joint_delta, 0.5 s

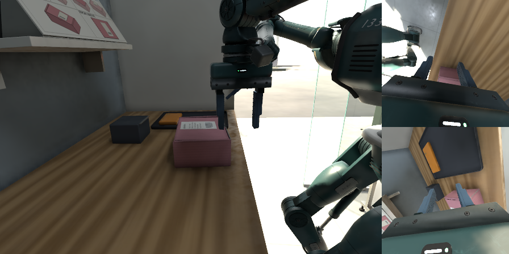R joints 118 41 -120 132 -130 80 21, 470 -176 160, 72 -16 -67, -66 15 -74, 50. L joints 126 49 -124 106 -69 79 -37, 446 242 162, 0 0 -100, 100 9 0, 59. Torso joints 347. Base. Camera 481 685 303, 14 -94 -32, -99 -13 -5

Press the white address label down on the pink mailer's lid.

R501498501500502501501500 L519582498522475542459500 B500500500
